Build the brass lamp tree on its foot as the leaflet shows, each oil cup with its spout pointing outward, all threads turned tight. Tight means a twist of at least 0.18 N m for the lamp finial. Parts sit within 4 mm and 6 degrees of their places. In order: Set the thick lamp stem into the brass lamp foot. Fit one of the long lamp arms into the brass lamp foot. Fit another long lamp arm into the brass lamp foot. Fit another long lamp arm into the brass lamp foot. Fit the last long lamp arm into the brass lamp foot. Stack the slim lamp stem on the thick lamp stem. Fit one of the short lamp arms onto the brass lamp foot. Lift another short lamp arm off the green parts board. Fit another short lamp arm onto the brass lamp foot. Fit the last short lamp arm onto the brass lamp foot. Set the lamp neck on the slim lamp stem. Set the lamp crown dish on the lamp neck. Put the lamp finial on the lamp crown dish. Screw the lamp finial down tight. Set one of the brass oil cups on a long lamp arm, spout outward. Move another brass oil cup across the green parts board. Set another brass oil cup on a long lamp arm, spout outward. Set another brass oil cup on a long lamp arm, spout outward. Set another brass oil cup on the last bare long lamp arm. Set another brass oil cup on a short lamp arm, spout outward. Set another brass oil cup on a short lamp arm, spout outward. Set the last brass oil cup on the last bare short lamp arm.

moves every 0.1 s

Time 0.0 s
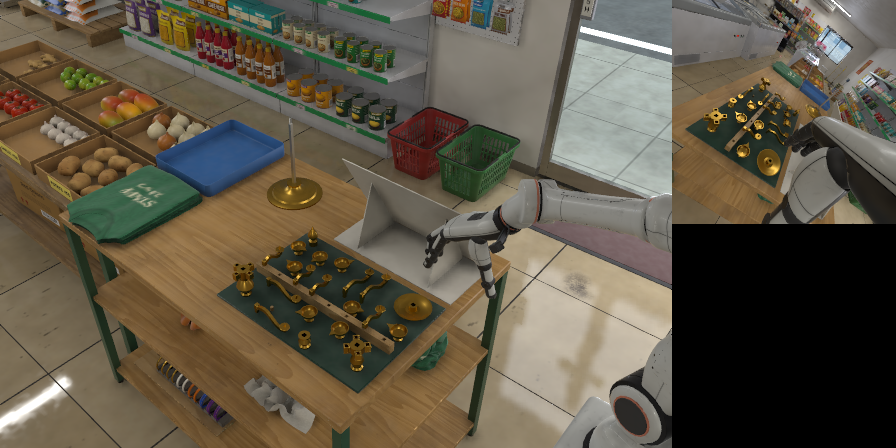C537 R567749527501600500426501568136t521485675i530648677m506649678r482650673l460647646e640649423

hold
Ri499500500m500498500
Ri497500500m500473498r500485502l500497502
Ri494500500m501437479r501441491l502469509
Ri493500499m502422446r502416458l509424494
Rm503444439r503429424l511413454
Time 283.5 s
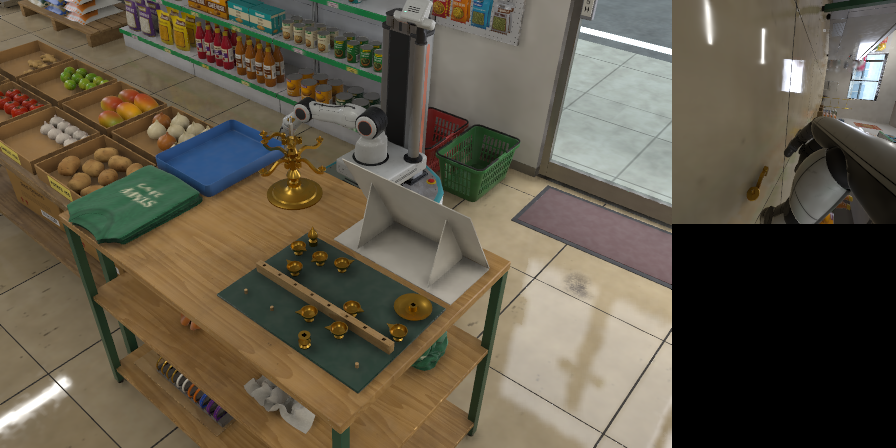C537 R406994999536560572408507539064t521508677i521624678m509562605r486557594l470555585e462862948

R502508506
hold
R500499501
hold
R501500501t500502500i500497500
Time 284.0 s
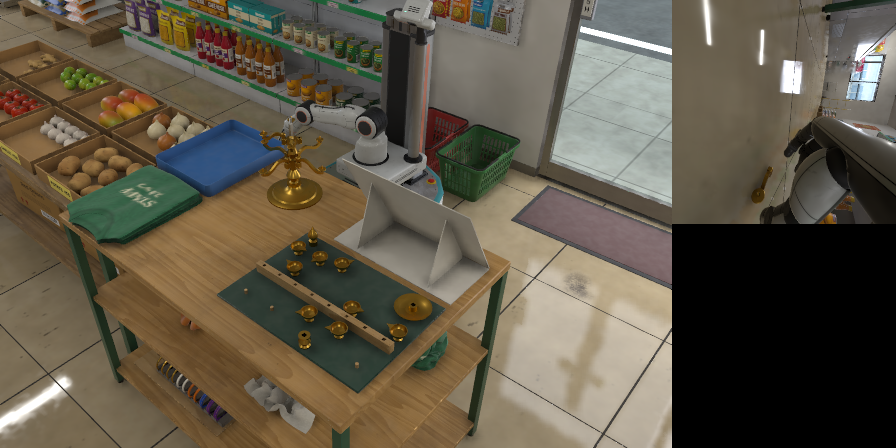C537 R406996999534560573408506539064t521508677i521624678m509562605r486557594l470555585e463865949

R502503507499499501500t500503500i500496500r500500499l500500499
R504507515497500503500t501511500i501488500m500500497r500500497l500501497
R506510518497500504500t500501500i500498500m501500500r500499500l501500500
R506511518498500504500t500499500i500502500m500500501r500500501l501500501
R506512515
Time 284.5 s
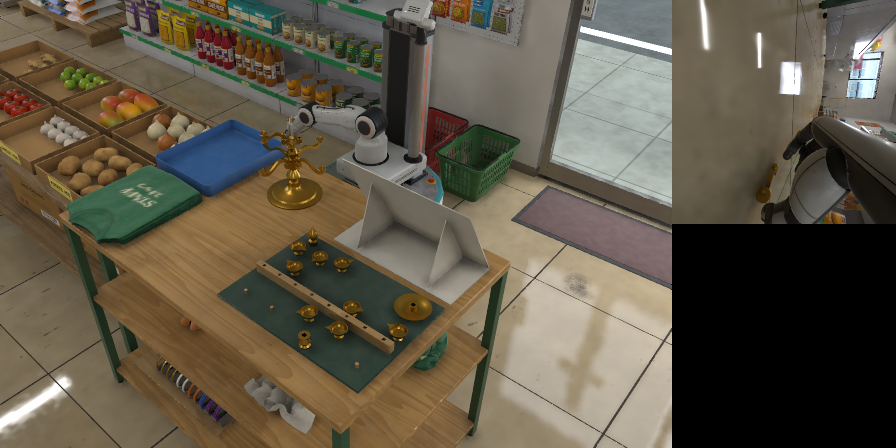C537 R408999999532564570408504538056t522513677i521619678m509562605r486557593l470555584e466869953

R505510513499499501500
R503508508i500501500
R502505505
hold
R500500501
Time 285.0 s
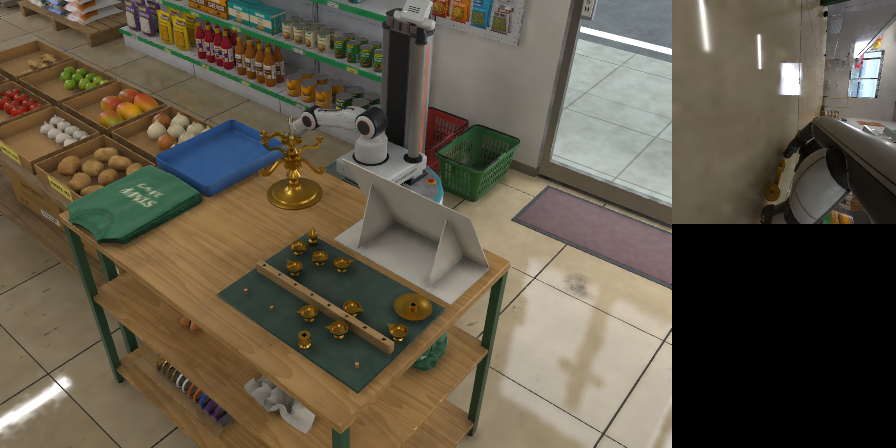C537 R410999999531565570407504538059t521511677i521621678m509562606r486557594l470555585e469875955

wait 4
R500499500
hold
R500499501
hold
R500499500
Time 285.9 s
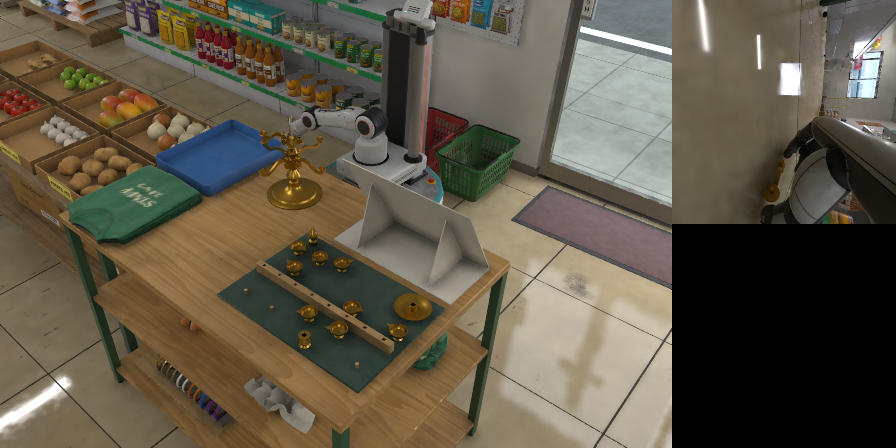C537 R410999999531565570407504538059t521511677i521621678m509562606r486557594l470555585e469875955

hold
R500499499
R501499498
Rt500504500i500495500
hold
Rt500504500i500495500
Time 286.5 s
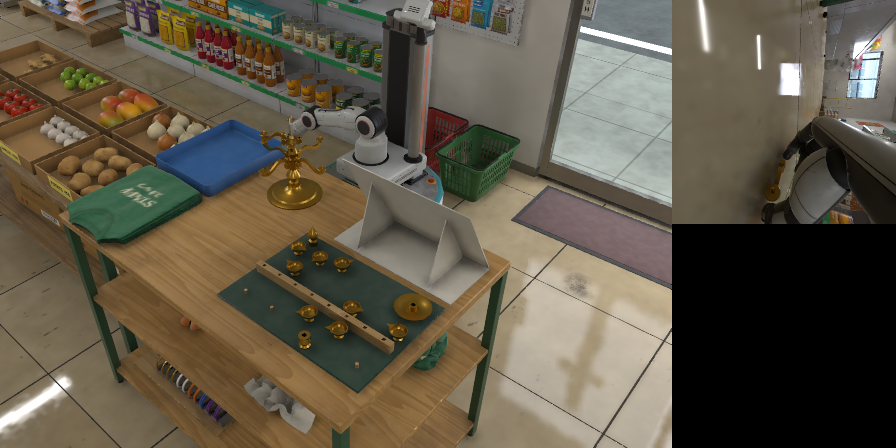C537 R410999999531565570407504538054t522514677i521617678m509562606r486557594l470555585e469875955

Rt500504500i500495500
Rt500504500i500495500
Rt500504500i500495500
Rt500504500i500495500
Rt500501500i500498500
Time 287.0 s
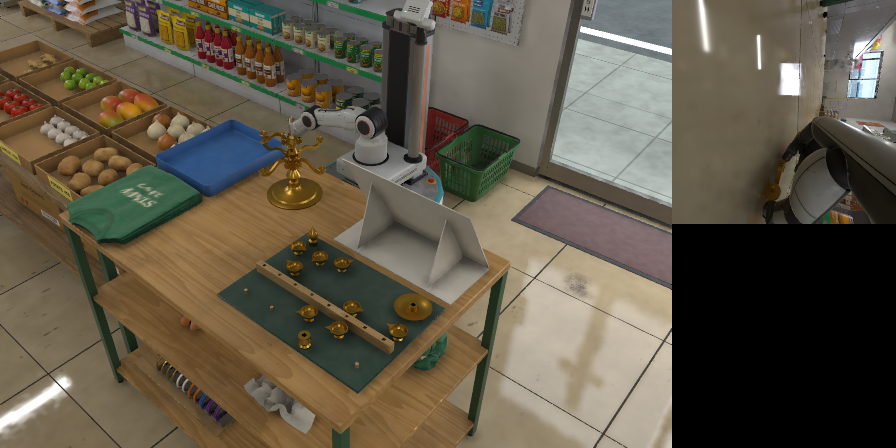C537 R410999999531565570407504538047t521518677i521612678m509562606r486557594l470555585e469875955

Rt500506499i500494499m500500497r500500497l500500498
Rt500511499i501489499m500499495r500500496l500500496
Rt500512499i501488499r500500496l501500496
Rt501513499i502487499m500500495r500500496l501501496
Rt501513499i501487499m500500495r500500496l501501496
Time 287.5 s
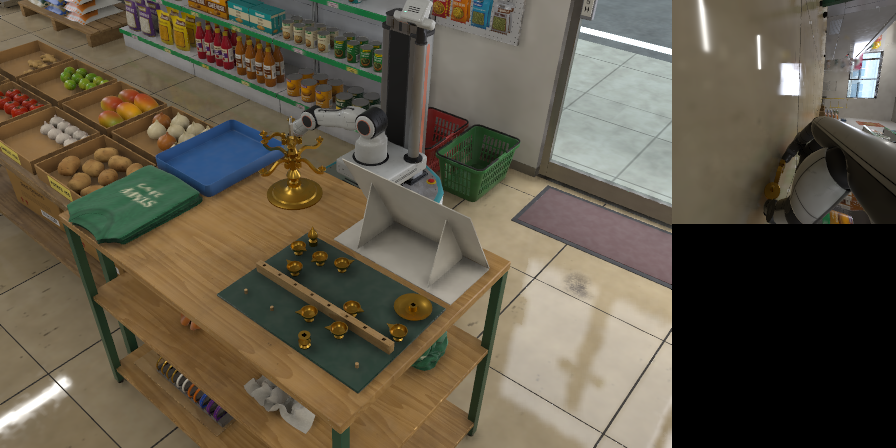C537 R410999999531565570407504538044t521520677i522609678m509562599r486557589l470556580e469875955

Rr500500496
Ri501487498m501500496r500501496l500501497
Rm501500496r500501496l500501497
hold
Rm500500496r499501496l500501497
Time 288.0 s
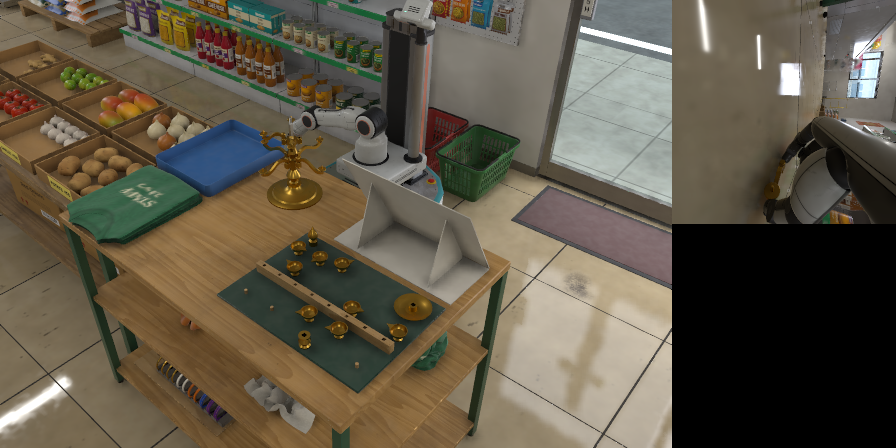C537 R410999999531565570407504538043t521520677i521609678m510561593r486558583l470558575e469875955

hold
Rm500501497r499502498l500501498
hold
Rm500502499r500502499l500501499
hold
R500497500
R500494500
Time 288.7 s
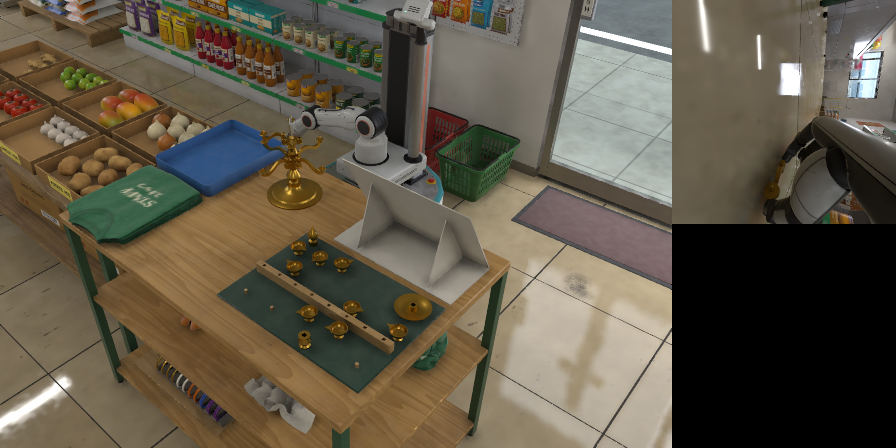C537 R410999999531565570407504538045t522520677i521609678m509564589r486560580l469560572e469874955

R500490500
R500486500
R500483500
R500481500
R500481500
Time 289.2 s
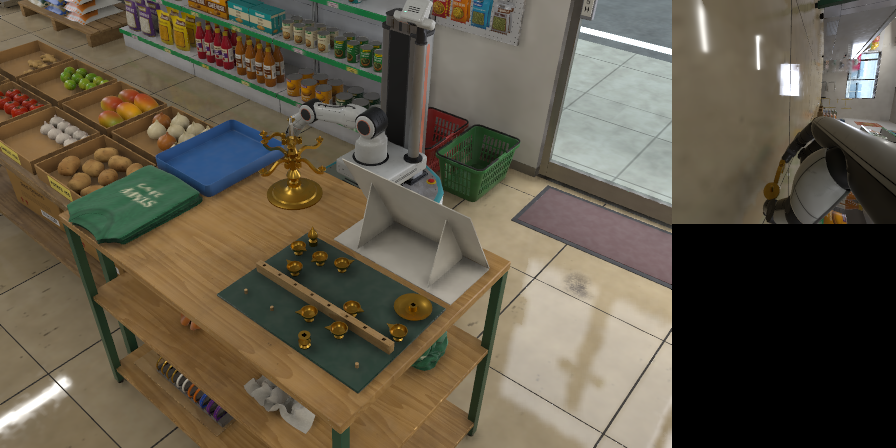C537 R410997999530565570407503537045t522520677i522609678m509564589r486560580l469560572e468866956

R500482500
R500486500
hold
hold
hold
